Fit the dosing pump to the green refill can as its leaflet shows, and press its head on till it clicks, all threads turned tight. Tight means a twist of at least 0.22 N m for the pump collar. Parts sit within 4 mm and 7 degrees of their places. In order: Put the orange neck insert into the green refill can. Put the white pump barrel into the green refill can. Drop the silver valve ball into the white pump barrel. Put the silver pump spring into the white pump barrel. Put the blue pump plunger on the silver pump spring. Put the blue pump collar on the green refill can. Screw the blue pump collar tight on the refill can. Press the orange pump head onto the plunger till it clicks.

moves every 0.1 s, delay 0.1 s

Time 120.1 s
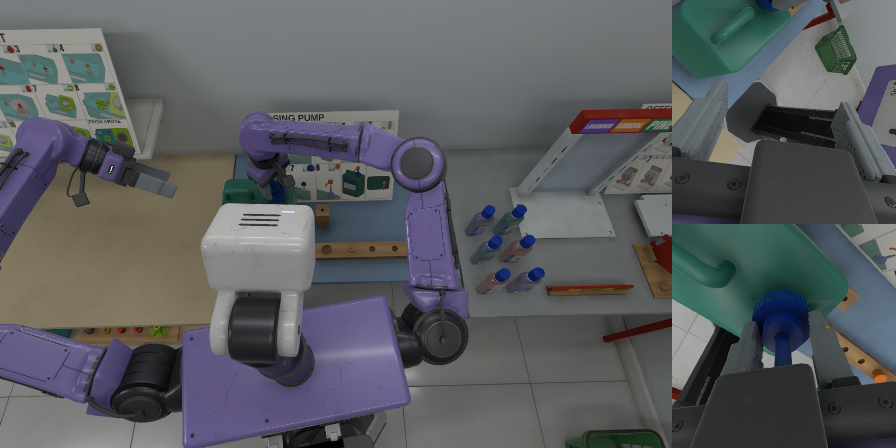C564 R459708377500600500547500588043e537642349 L409673358574567500550445433094e358640274

R500500500500429500500e505525510
R501500501500428500500
R500500500500428500500e504525508
R500500500500428500500
R500500500500429500500e502527507
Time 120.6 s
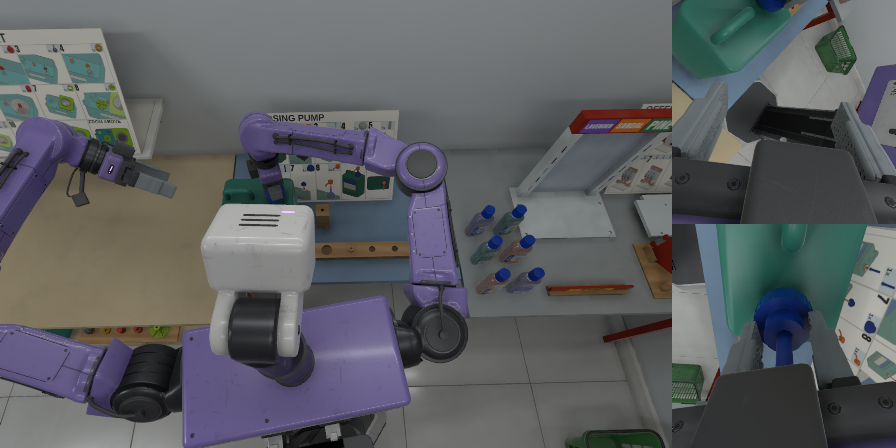C564 R458708377501600500451500587043e539651353 L409673358574567500550445433094e358640274

R500500500500429500500
R500500500500429500500e501527505
R501500500500428500500
R501501500500428500500e498527504
R500500500500428500500
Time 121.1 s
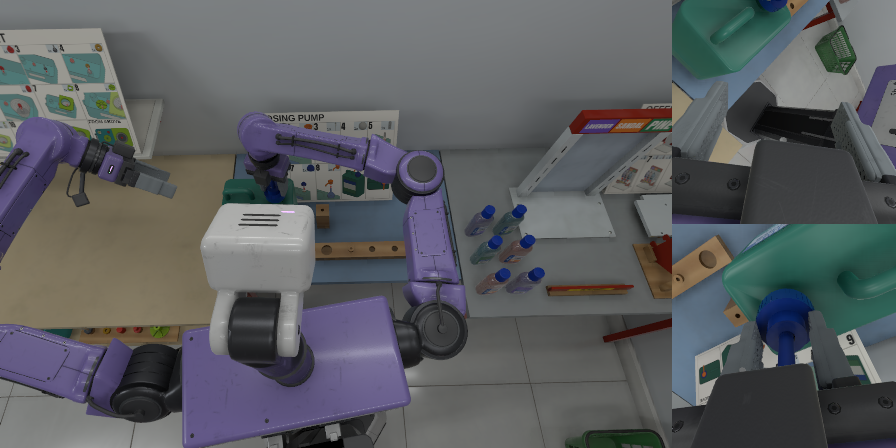C564 R458708377501600500400501507043e539661355 L409673358574567500550445433094e358640274

R500501500500428500500e497526502
R500500500500428500500
R500501500500429500500e495527500
R500500500500429500500
R500500500500429500500e494529498
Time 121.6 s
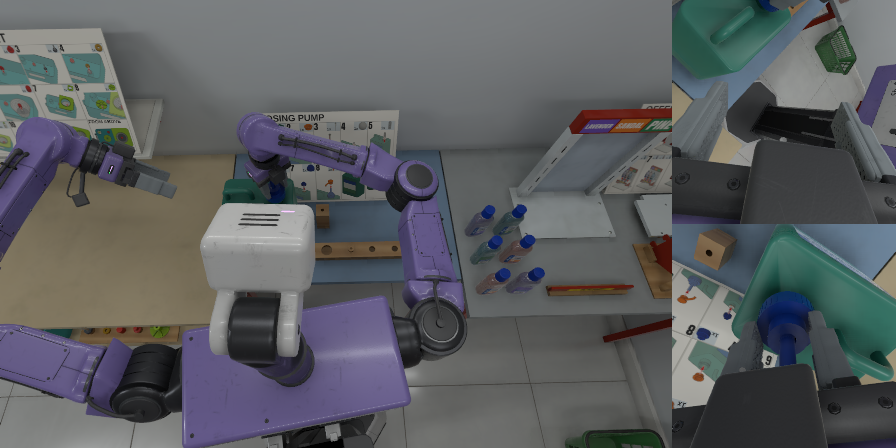C564 R458708377501600500440501420043e537672355 L409673358574567500550445433094e358640274

R500500500500428500500
R500500500500428500500
R500501500500428500500e491526496
R500500500500440500500
R500500500500461500500
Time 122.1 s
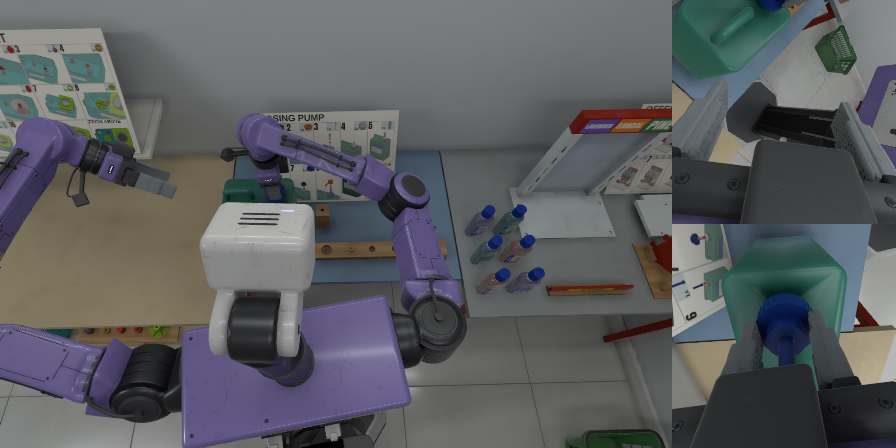C564 R458708377500600500534500406043e534682354 L409673358574567500550445433094e358640274

hold
hold
hold
hold
R500500500500501500460
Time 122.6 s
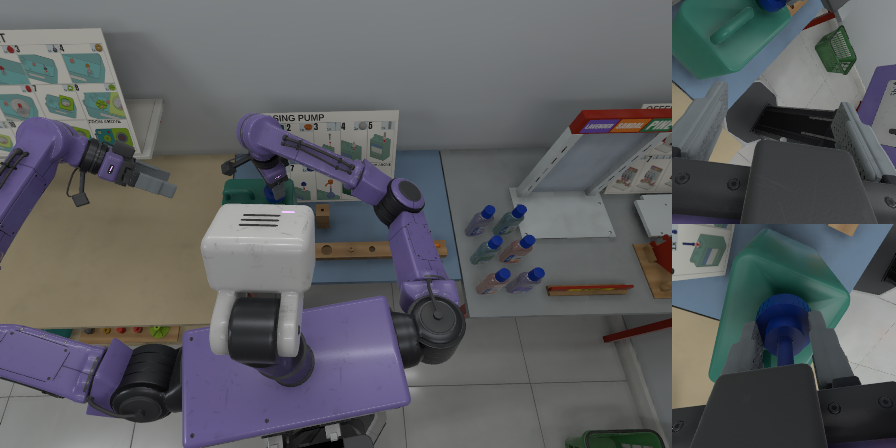C564 R458708377500600500556500417043e534683354 L409673358574567500550445433094e358640274

R500500500500501500460
R500500499500500500469
hold
R500500499500504500500
R500500499500522500500
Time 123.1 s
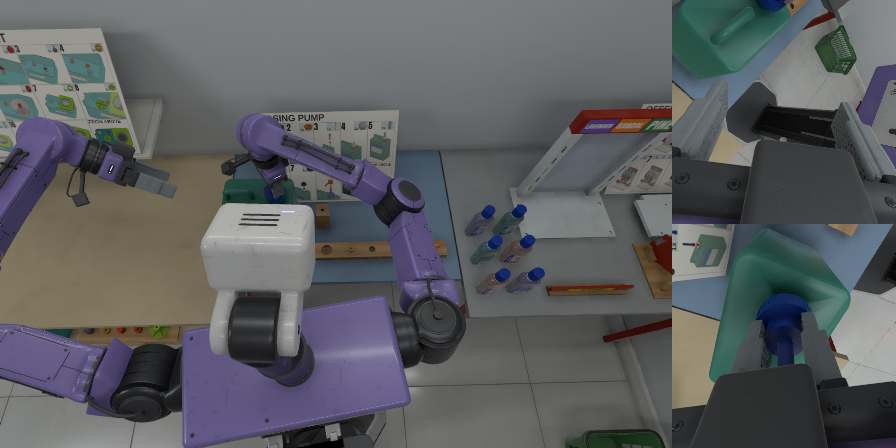C564 R458708377500600500555500417031e534683354 L409673358574567500550445433094e358640274

R500500499500544500500e505485503
R500501499500561500500
R500501500500569500500e509478503
R500501500500571500500
R500501501500571500500e508475502
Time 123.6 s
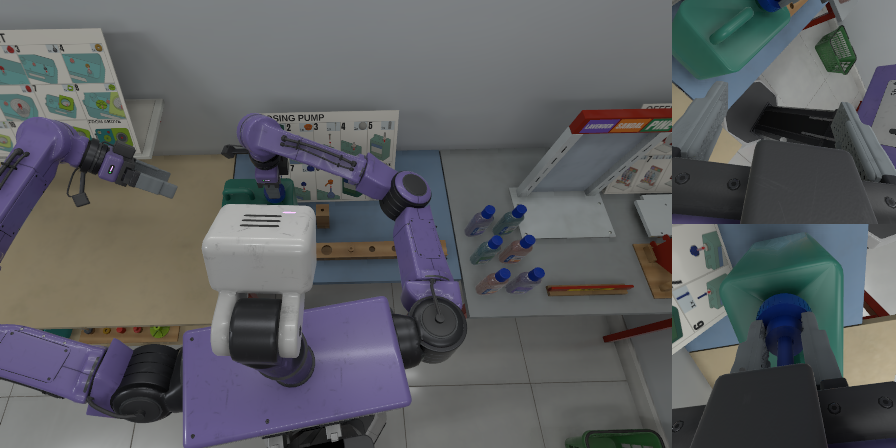C564 R459708377500600500484500401031e536675355 L409673358574567500550445433094e358640274

R500501501500572500500e505476501
R500501502500572500500
R500501502500572500500e503477500
R501500503501572500500
R501500503500572500500e504476498
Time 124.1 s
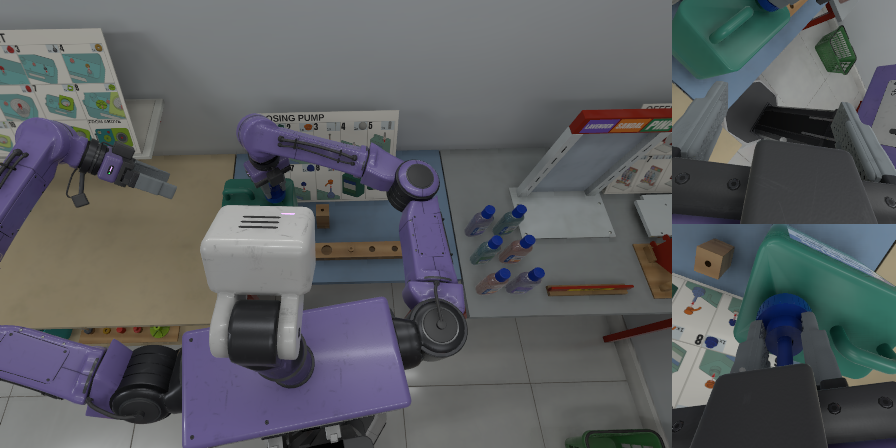C564 R458708376500600500409500460031e538666355 L409673357574567500550445433094e358639274

R501500503500572500500
R502500503500572500500e500476497
R502501503500572500500
R503501503500572499500e499476495
R503501503500572499500
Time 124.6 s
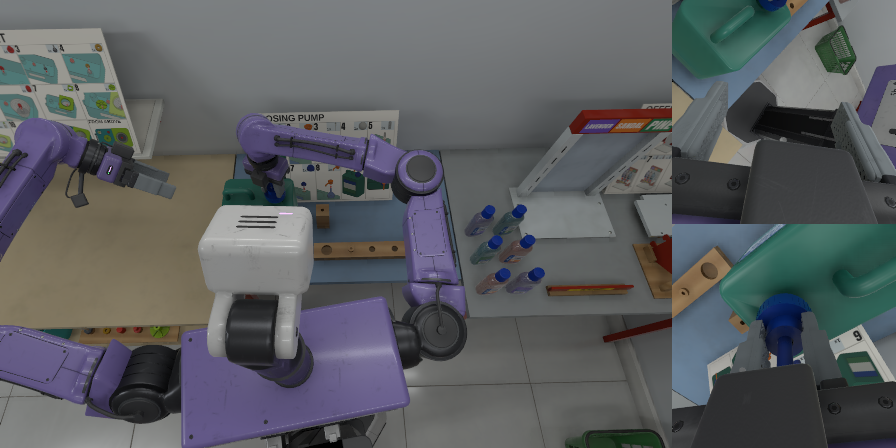C564 R457708376500600500416500555031e539655354 L408673358574567500550445433094e358640274

R504501503500572499500e498476494
R504501502500572499500e497476493
R505501502500572499500e497477493
R505501501500572499500e496476491
R505501501500572499500e494476491
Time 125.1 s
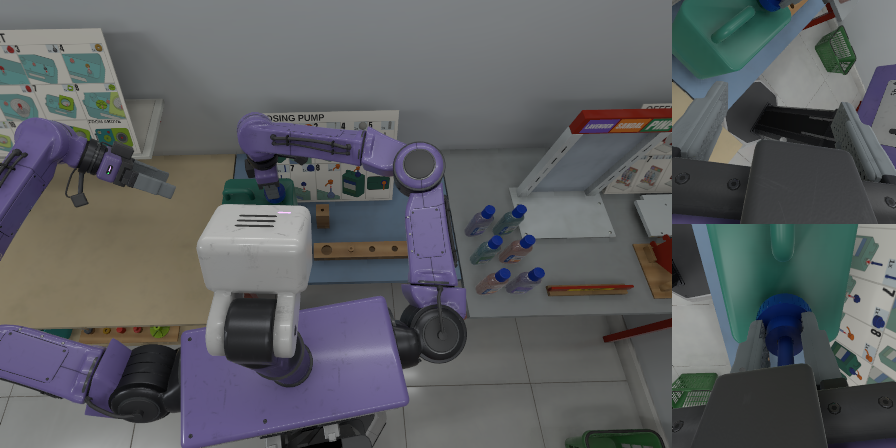C564 R457708377500600500501500600031e538646351 L408673358574567500550445433094e358640274

R505501500500571499500e493476490
R505501499499571499500e492476489
R505501499499571499500e491476488
R504501498499572499500e490476486
R504501498499572500500e489477486
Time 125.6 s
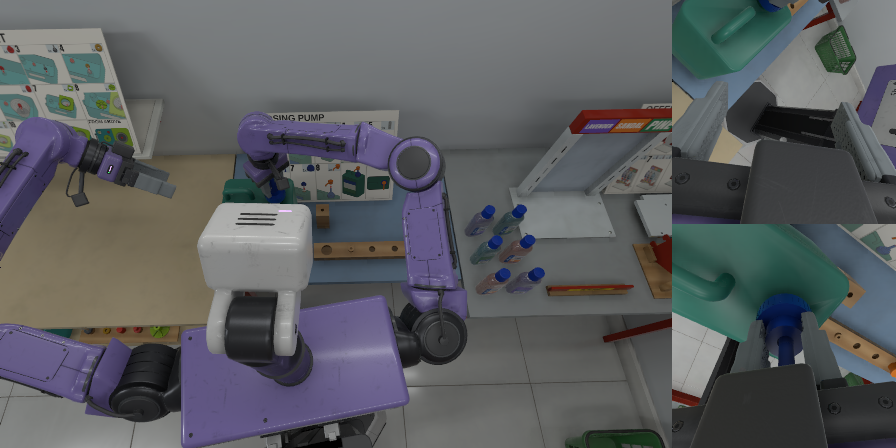C564 R458709377500600500584500554031e535636347 L408673358574567500550445433094e358640275

R504501498499572500500e488478485
R503501497499571500500e487478484
R503501497499571500500
R502501497500571500500e484480482
R501501497500572500500
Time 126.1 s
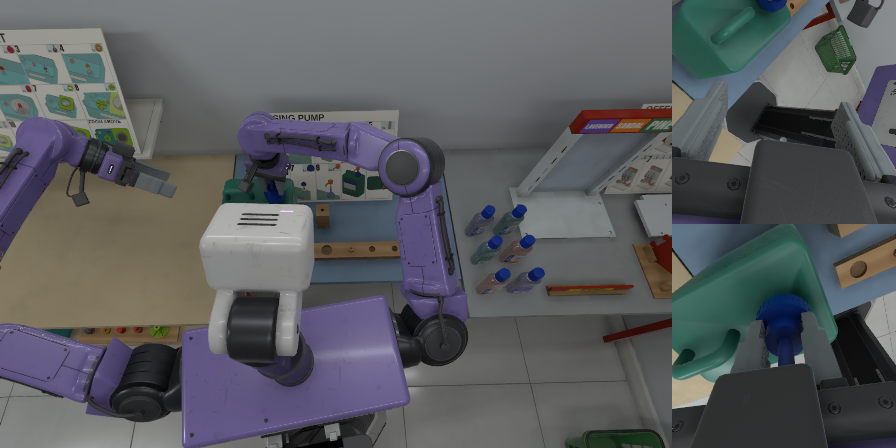C564 R458709378500600500591500459031e529627340 L409673358574567500550445433094e358640275

R501501497500568500500
R500501498500550500500 L500499499
hold
hold
hold
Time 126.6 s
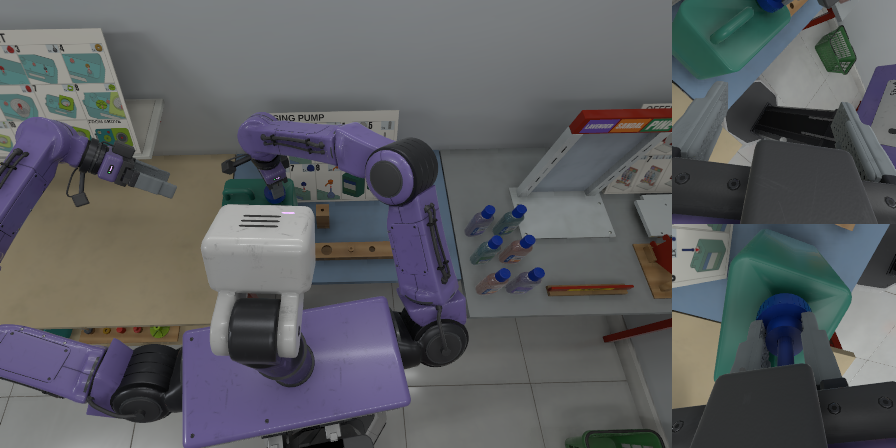C564 R459709377499600500549501413031e524623334 L409673358574567500550445433094e358640274

hold
hold
R500500499500504499500e500500501 L500500500
R500500499500508499500
hold
hold
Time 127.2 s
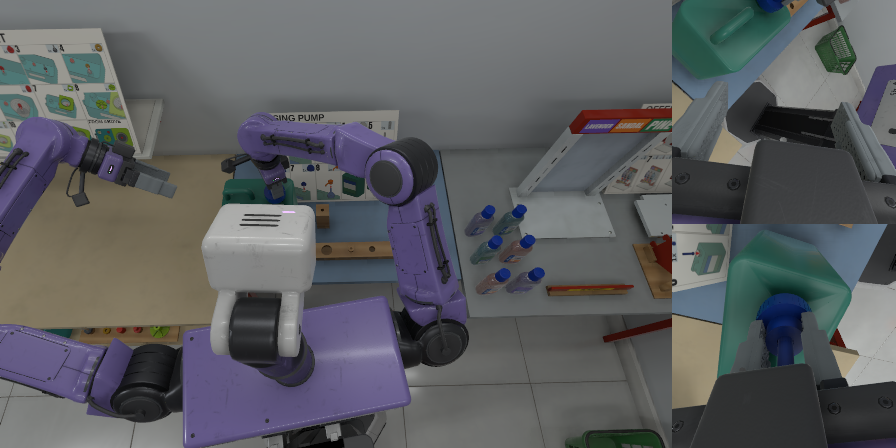C564 R459709377500600500545500411031e524622334 L409673358574567500550445433094e358640274

hold
hold
R499500499500505500500
R499500499500509500500
hold
